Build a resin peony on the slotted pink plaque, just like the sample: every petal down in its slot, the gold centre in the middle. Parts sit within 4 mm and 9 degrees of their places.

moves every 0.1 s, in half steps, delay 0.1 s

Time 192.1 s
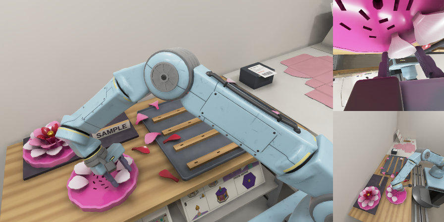C537 R452646356543588479553494585052e498558356

hold
hold
R500500500
hold
R500500500500500500514
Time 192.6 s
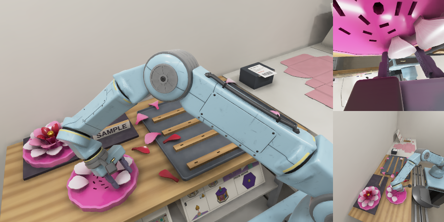C537 R452648356543588479553494585052e498559357

R500500500500500500506
hold
hold
hold
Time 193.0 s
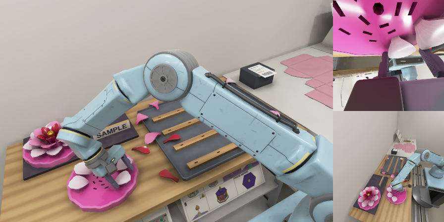C537 R452648356543588479553494585058e498559357

R499496499
R496490498
R494482500
R496472504500498500500
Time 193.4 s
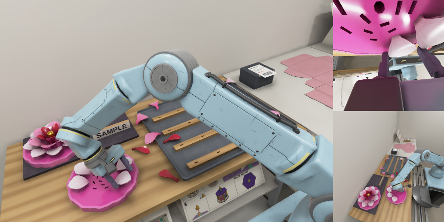C537 R452646356543588479553494585058e498558356

R503466519498492504500e517482509
R515464535498484507500e529472517
R533470551498476510500e539464522
R547478560499470511500e547460525
